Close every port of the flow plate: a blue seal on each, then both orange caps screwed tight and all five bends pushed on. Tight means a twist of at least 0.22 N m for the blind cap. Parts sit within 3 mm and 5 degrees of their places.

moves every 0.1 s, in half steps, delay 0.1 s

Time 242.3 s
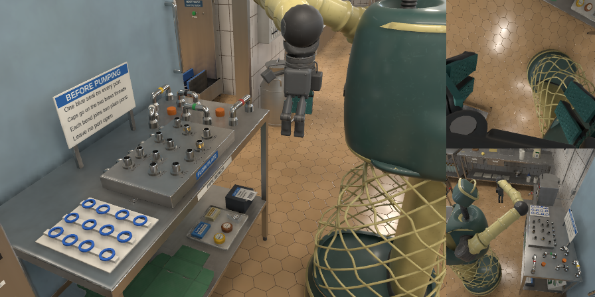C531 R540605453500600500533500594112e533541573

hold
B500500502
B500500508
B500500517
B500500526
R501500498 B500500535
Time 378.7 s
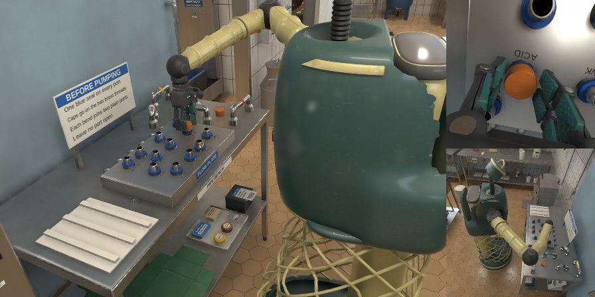C531 R455664578501600500469500405049e545583653

R500498500498396499500e500502500
R501498498498396499500
R501500498500396500500
R501500498499398502500e502506501
R501500498500396500500
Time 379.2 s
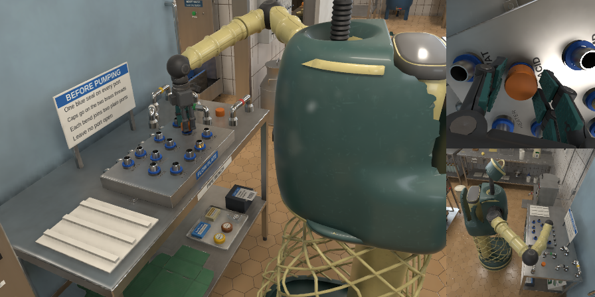C531 R455664578500600500562500422049e546583654

R500500500500398500500
R498498499500398500500
R500498500498396499500e502504501
R501498498498398499500
R500500500500396500500
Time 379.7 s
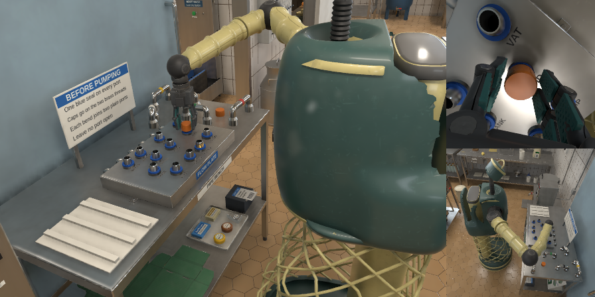C531 R455664578500600500600500507049e546583654

R501500498500398500500e498504499
R501500498500396500500
R500500500500396500500
R500500500500398500500e498504499
R501498498500396500500
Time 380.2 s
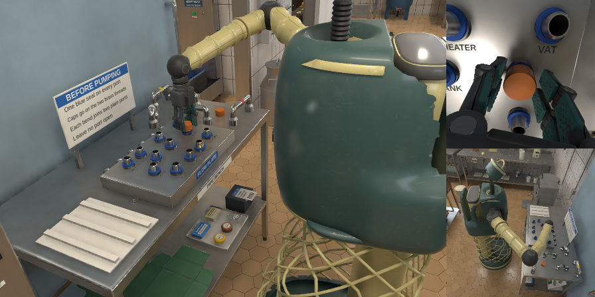C531 R455664578500600500559500581049e546583654

R501500498500396500500
R501500498500396500500
R500500500500416500480e500504500
R500498500500458500500
R500500500
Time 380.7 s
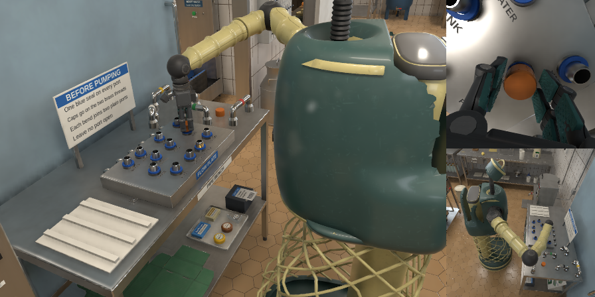C531 R455664578500600500476500597039e546584654

hold
hold
hold
R500500500500544500500
R500500500500586500500
R500500500502602501500e498502499
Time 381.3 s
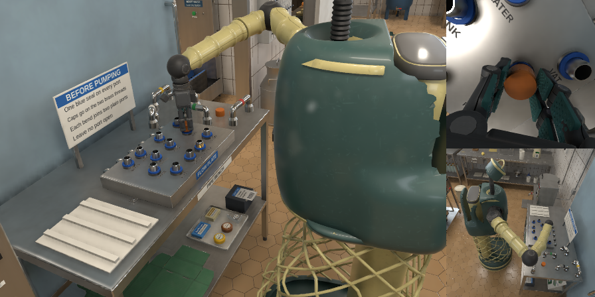C531 R455664578500600500497500600039e546584654

R500500500502606501500
R500500500500606500500
R500500500501606498500
R500500500502606499500e496500499
R500500500502604499500
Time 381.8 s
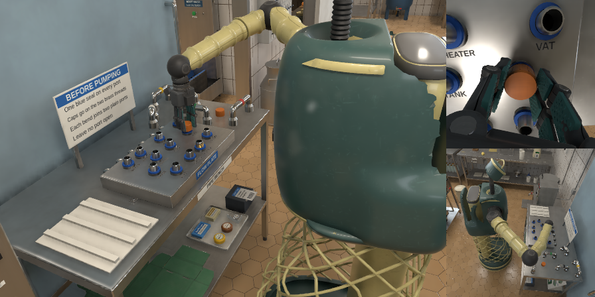C531 R455664578500600500587500550039e546584654

R500500500502602499500
R500500500502604499500
R500500500501604498500e498502499
R500500500501604498500
R500500500501604498500
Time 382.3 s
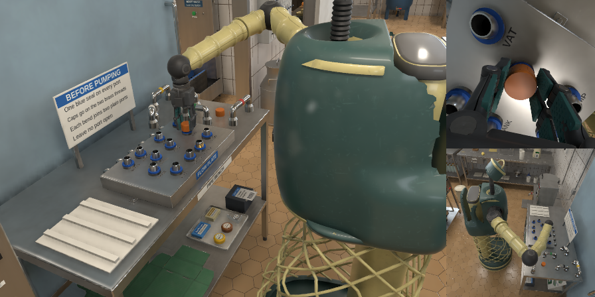C531 R455664578500600500594500466039e546584654

R500500500501604498500e496500499
R500500500501604498500
R500500500501604498500
R500500500501602498500e496500499
R500500500501602498500
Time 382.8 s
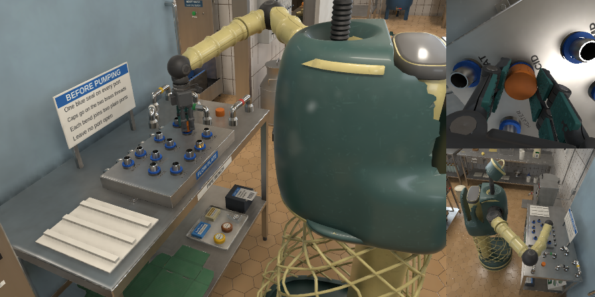C531 R455665578500600500525500403039e546583654

R500500500501604498500
R500500500501604498500
R500500500500604500500e502502501
R500500500500604500500
R500500500501602498500
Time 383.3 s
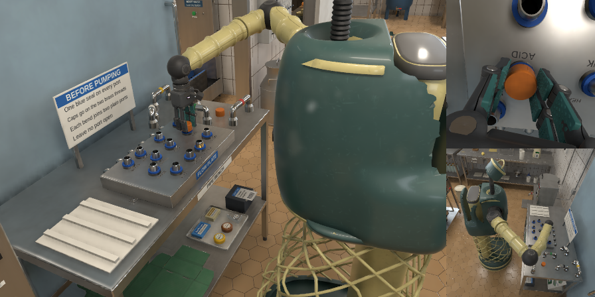C531 R455665578500600500427500432039e546583654

R500500500500604500500e497500497
R500500500500604500510
R500500500501574498500
R500500500501530498500
hold
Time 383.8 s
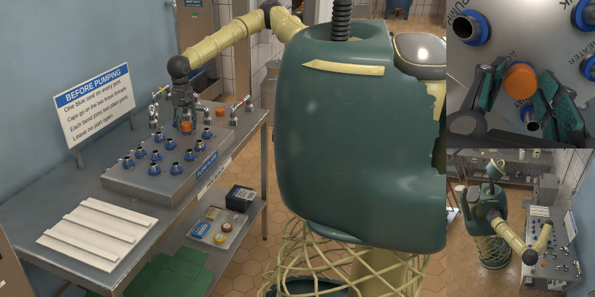C531 R455665579501600500400501497049e545582653

hold
R501498498500468500500
R501498498500426500500e501508502
R501500498500404500500
R501500498500398500500
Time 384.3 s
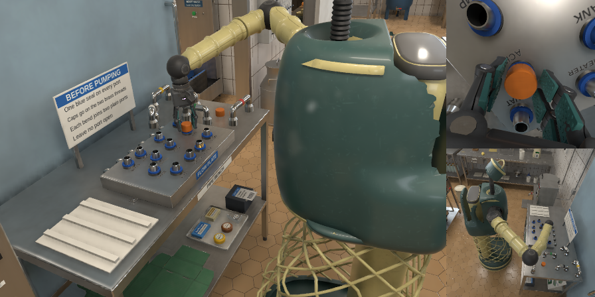C531 R455665578501600500411501454049e545583654

R499500498499396502500
R499498498499396502500e502506501
R500498500500396500500
R500500500500398500500
R500500500498398499500
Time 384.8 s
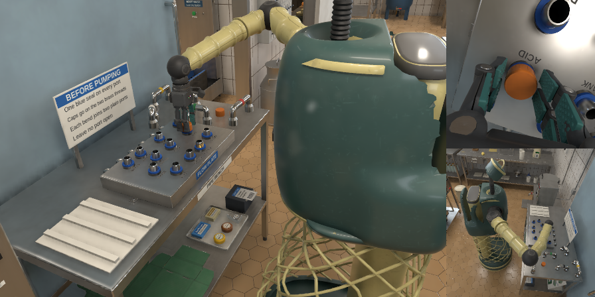C531 R455665578500600500489500401049e545583654

R501498498500396500500e500506500
R501498498500396500500
R500500500500396500500
R500500500500398500500
R501500498500396500500
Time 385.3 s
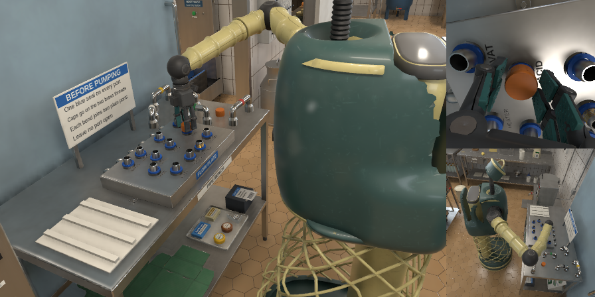C531 R455665578500600500569500427049e546583654

R501500498500394500500e500504500
R498498499500398500500
R500498500498396499500
R501500498500396500500e498506499
R501500498500398500500
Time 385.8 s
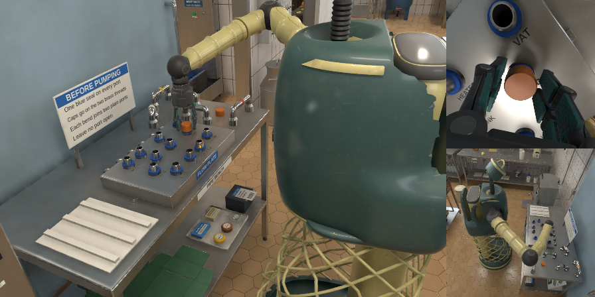C531 R455665578500600500597500526049e546584654

R500500500500398500500
R500500500500398500500
R501500498500396500500e498506499
R501498498500396500500
R500500500500398500500
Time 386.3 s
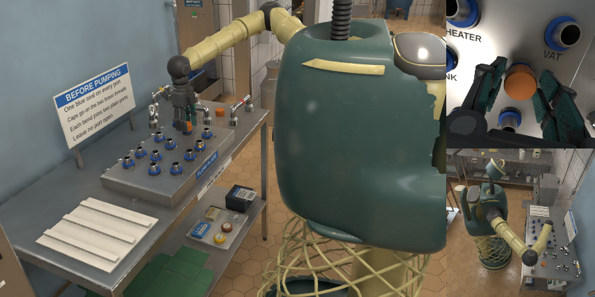C531 R455665578500600500542500591049e546584654

R500498500500396500500
R501500498500416500480
R501500498500458500500
R501500498500488500500
R500500500
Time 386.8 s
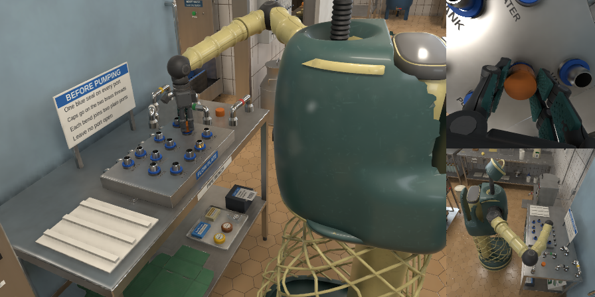C531 R455665578500600500475500597039e546584654

hold
hold
R500500500500544500500e500508500
R500500500500586500500
R500500500502602499500
R500500500502602499500
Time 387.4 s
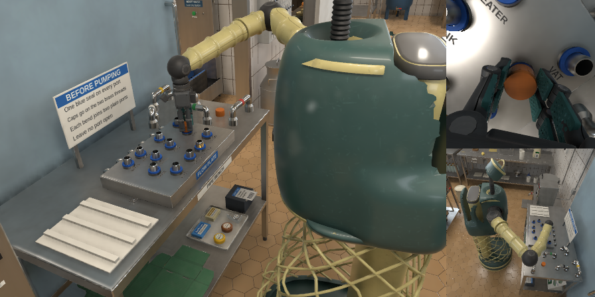C531 R455665578500600500507500600039e546584654

R500500500502602499500e496502499
R500500500502602499500
R500500500502604499500
R500500500502602499500
R500500500502602499500e499502502
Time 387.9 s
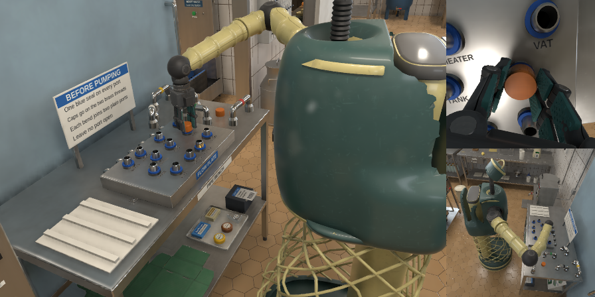C531 R455665578500600500590501543039e546584654

R500500500501602498500
R500500500501602498500
R500500500501602498500
R500500500501604498500e498500499
R500500500501602498500
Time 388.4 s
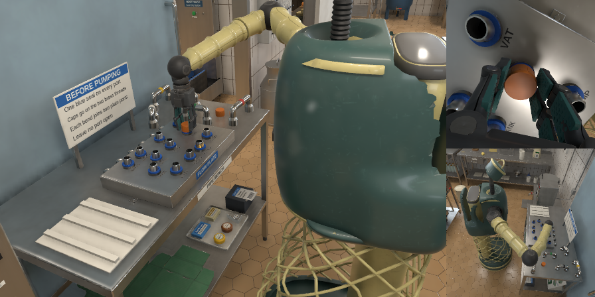C531 R455665578499600500592500460039e546583654

R500500500501602498500
R500500500501602498500e496500499
R500500500501602498500
R500500500501602498500
R500500500501602498500
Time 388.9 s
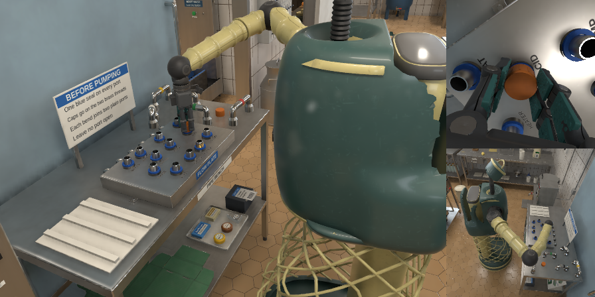C531 R455665578499600500511500401039e546583654

R500500500501602498500e496504499
R500500500501602498500
R500500500500602500500
R500500500500602500500
R500500500500602500500e500504500
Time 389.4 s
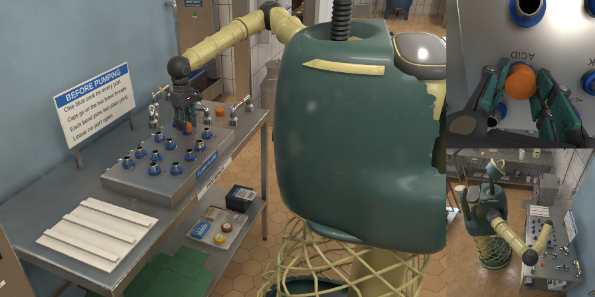C531 R455665578500600500425500434039e546583653

R500500500500602500500
R500500500500602500500
R500500500500602500500
R500500500501584498500
R500500500501548498500
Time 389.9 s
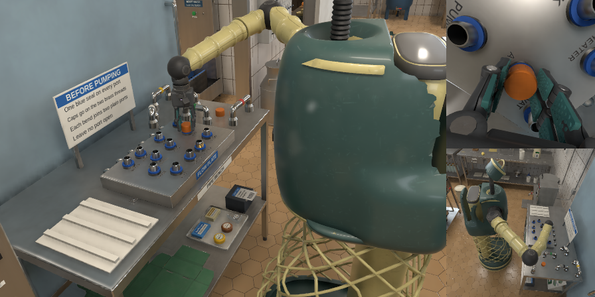C531 R455665578500600500401500512039e546583654

R500500500502516501510
hold
hold
hold
hold
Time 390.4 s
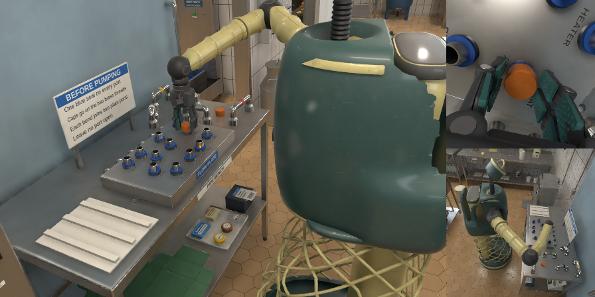C531 R455665578500600500405500532050e546582653

hold
hold
R500482500
R501464502500498500500e508498500
R509450517500490500500
R519446535500476500511
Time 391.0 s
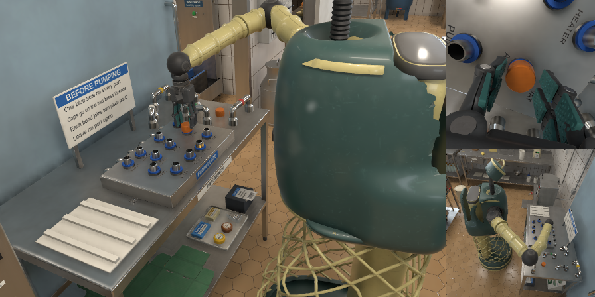C531 R455661579500600500405500531050e547582654

R522460544500448500500
R522482544501422498500
R522496552501414498500
R529500563501414498500
R536500569500412500500e576532512
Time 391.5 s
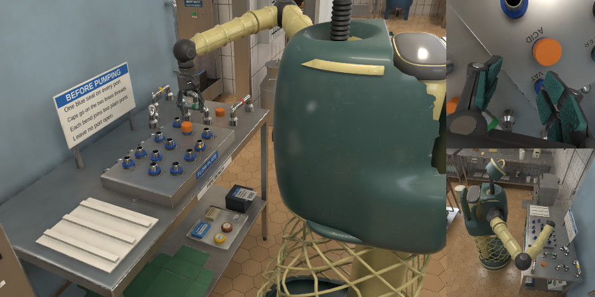C531 R461654592500600500404500472061e560582656

R535500567500414500500
R533500566500416500500
R531498563500414500500
R533498564501416498500
R531500563501418498500
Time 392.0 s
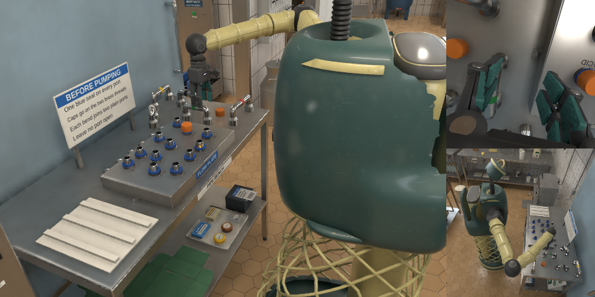C531 R471654610500600500454500411061e580590658

R529500563500418500500
R531500563500416500500
R533500564500416500500
R531500563500418500500
R530500561502418501500
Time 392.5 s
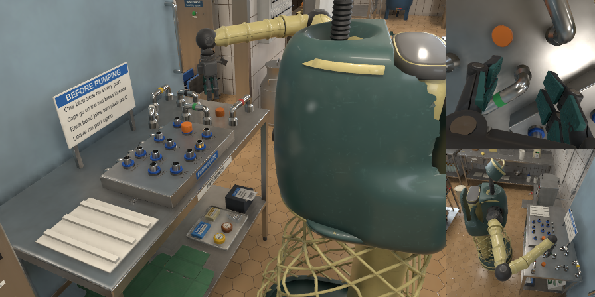C531 R480654630500600499536499407061e598596656

R527506556502418501500
R524518547500426500500
R516552530501456498500
R509580517502484499500
R504576507
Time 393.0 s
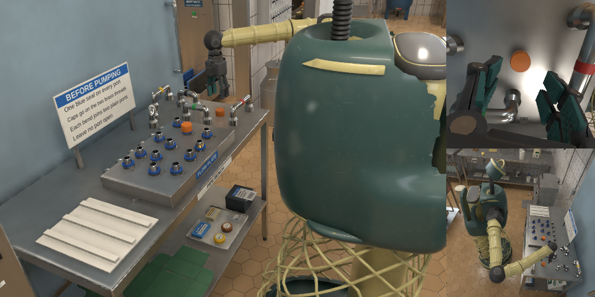C531 R486664641500600500577500437061e605600655

R502548501
R501522498
R501506496
hold
hold
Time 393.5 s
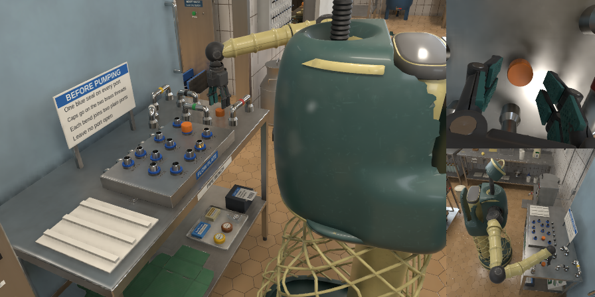C531 R486671641500600500577500436061e605600655

R499498498
hold
hold
R501496498
hold
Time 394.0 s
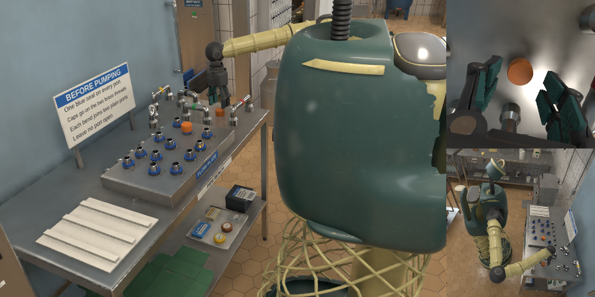C531 R486671641500600500577500436061e605600655

hold
hold
R501504498
R501510498
R499516498
R499522498
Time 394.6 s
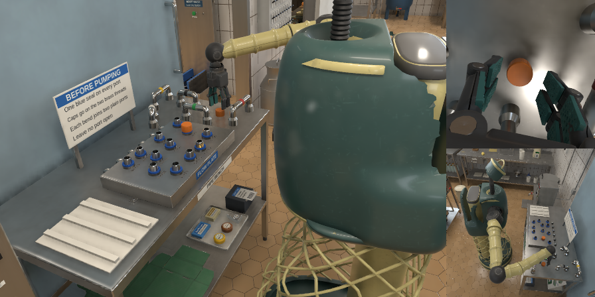C531 R486673641500600500577500436061e604600655

R501530498
R501536498
R500532500
R500522500
R501510498
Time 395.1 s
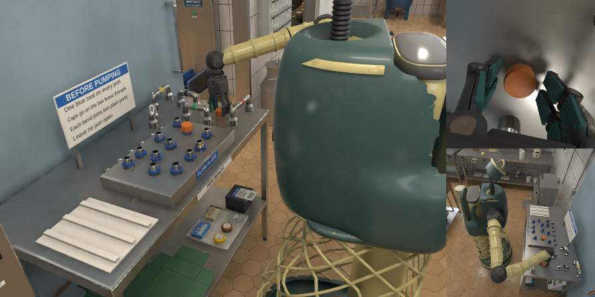C531 R486681641501600500577500436061e603600655

R501502498
hold
R501498498500500500468
hold
hold
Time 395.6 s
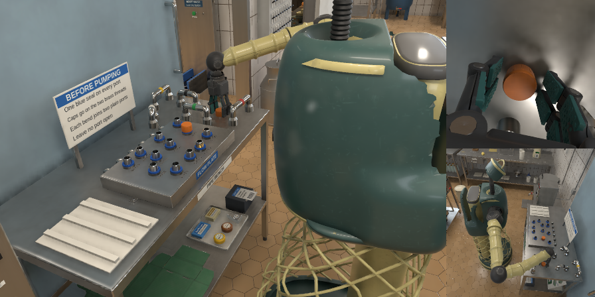C531 R486682640500600500577500436053e603601656

hold
hold
hold
R498484499
R498464499
R499434498
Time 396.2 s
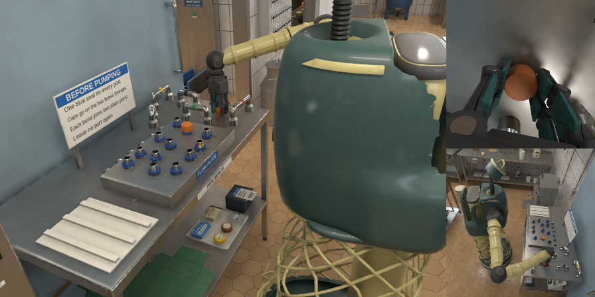C531 R486678641500600500577500436039e604601655

R499410498
R498398491
R496400480500496500500
R492426462498472499500
R490458443499444498500
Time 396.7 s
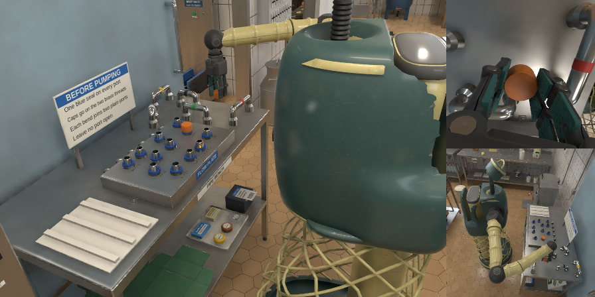C531 R485656638499600500579501439039e605600655

R487482419501426498500
R483492401500416500500
R481496394498412499500e447480509
R481498394498412499500e441482508
R482502392498412499500
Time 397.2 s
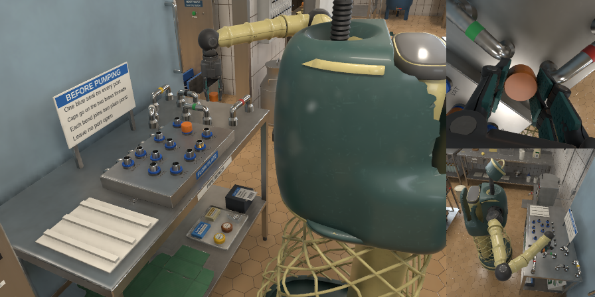C531 R481652611500600501599499516039e592594657

R483500395498412499500
R482498392498410499500
R482498392498412501500
R481498394498414501500
R483500395498414499500
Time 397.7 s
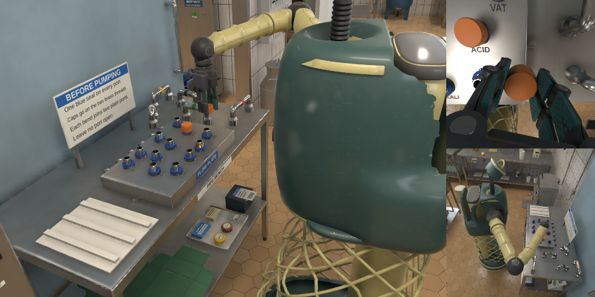C531 R476652586500600501561499579039e575587658

R482500392498412499500e396472484
R482498392498410499500e394476479
R484498393498412499500e393478475
R483500397498414501500
R484510414498426501500
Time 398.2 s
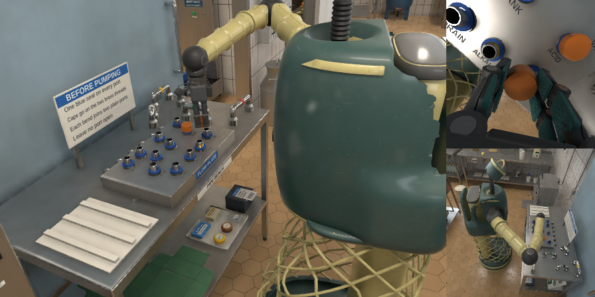C531 R472652558500600501484499599039e547579653

R488518434498442499500
R495526461498468499500
R497530482
R498520493498498501500
hold
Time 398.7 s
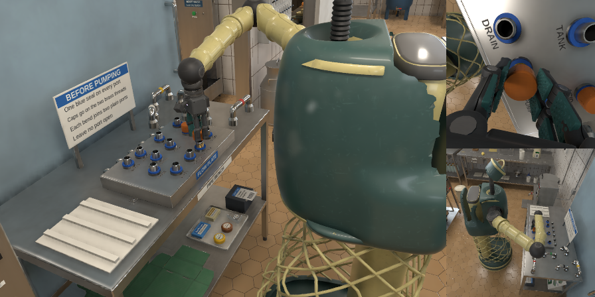C531 R469659546500600500450500587039e529578647

R500500500
hold
hold
hold
R502500501
hold
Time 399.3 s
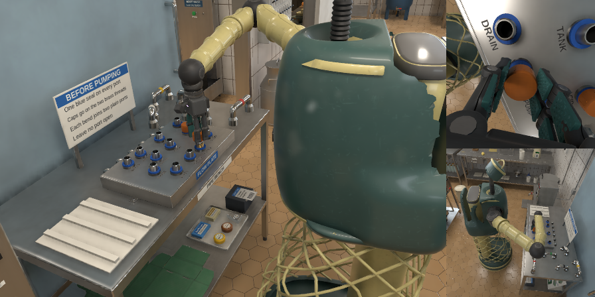C531 R469659546500600500450500587039e529578648

hold
hold
R500504500500494500500
R500510500500486500500
R500518500
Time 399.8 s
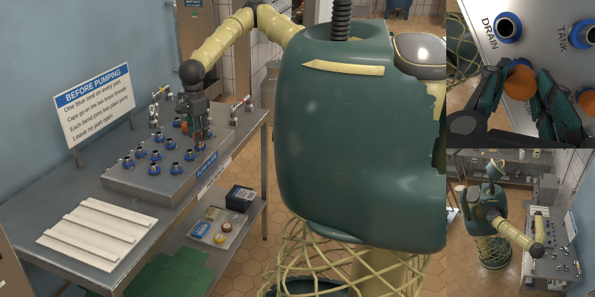C531 R470660546500600500446500584039e530579648

R500520500500496500500e494518498
R500520500
R500516500
R501510498
hold
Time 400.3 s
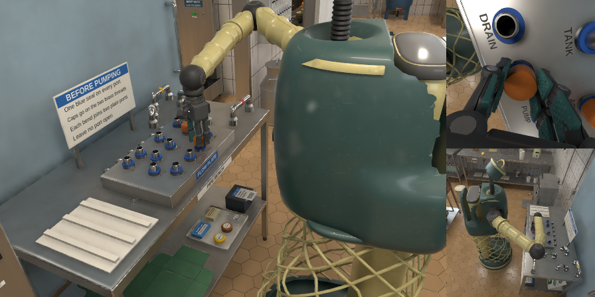C531 R470664546500600499444500583039e529582648

hold
R500504500502544501500
R498504499502586501500
R498504499501602498500e495504496
R498504499501604498500
R498504499502606501500
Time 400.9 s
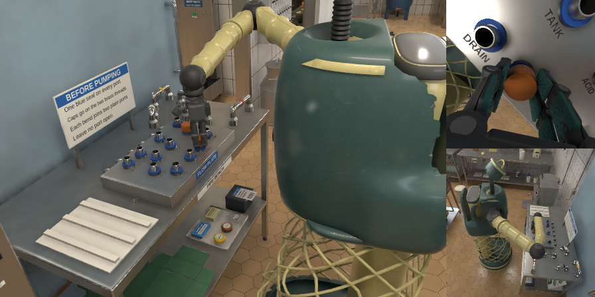C531 R470664546500600500491500600039e529581648

R498504499502606499500e496504501
R498504499501604498500
R500504500501606498500
R500504500502606499500e498504501
R500504500501606498500
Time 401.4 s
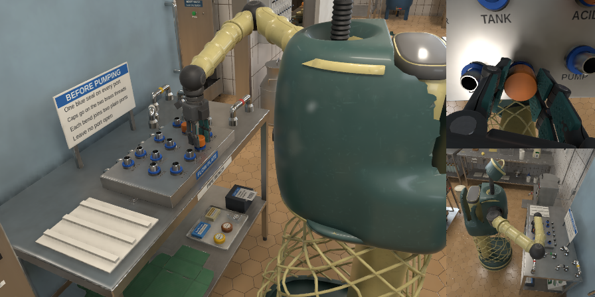C531 R470664546500600500577500563039e529581648

R499504502501604498500
R499504502501606498500
R499502502501606498500e500504500
R499502502501604498500
R500502500501604498500
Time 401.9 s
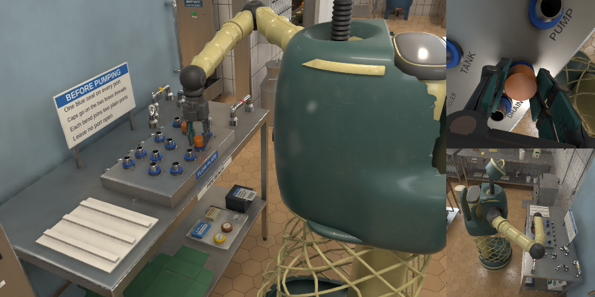C531 R470664546499600500593500462039e529582648

R500502500501606498500e499502502
R500502500501606498500
R500502500501604498500
R500502500501604498500e499504502
R500502500501604498500
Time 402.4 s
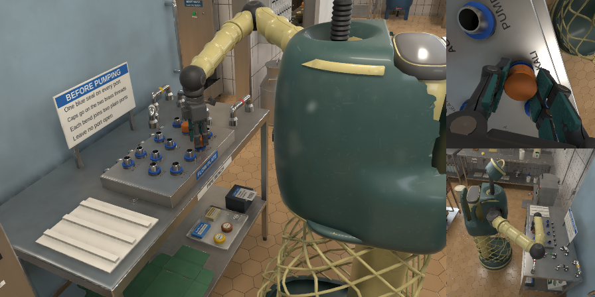C531 R470664546500600500520500402039e529582648

R500502500500604500500
R500502500500604500500e500502500
R500502500501602498500
R500500500500604500500e500504500
R500500500500604500510
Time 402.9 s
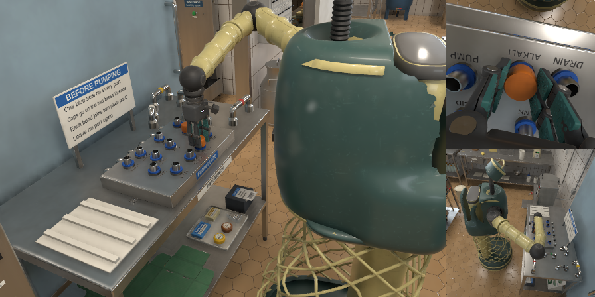C531 R470664546500600500438500421039e528582648

R500500500500572500500
R500500500500530500500
hold
R501500498500498500500
R501500498500468500500
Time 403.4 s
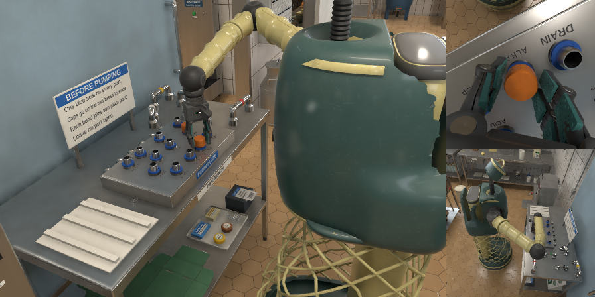C531 R470664546500600500407500463049e529582648

R500500500500428500500e500504500
R500498500500402500500
R500498500500396500500e499502498
R499498498500396500500
R499500498500396500500
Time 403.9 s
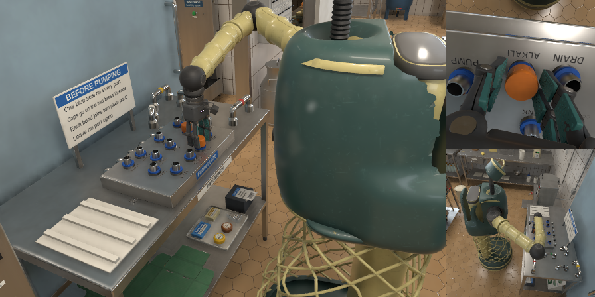C531 R470664546500600500447500415049e529582648

R500500500500396500500e503502503
R502498501498396499500
R500498500498398499500
R499498498500396500500e498500499
R501500498500396500500
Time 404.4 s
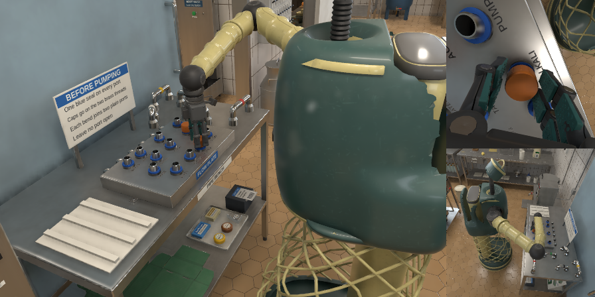C531 R470664546500600499541499409049e529581648

R501500498500396500500
R500498500500396500500e498500499
R500498500500396500500
R500500500500396500500
R501500498500396500500e498504499
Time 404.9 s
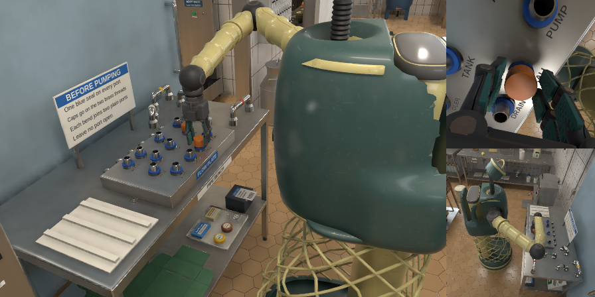C531 R470664546500600500600500492049e529581648

R501498498500396500500
R500500500500396500500
R500500500500396500500e500500500
R501498498500398500500
R501498498500396500500
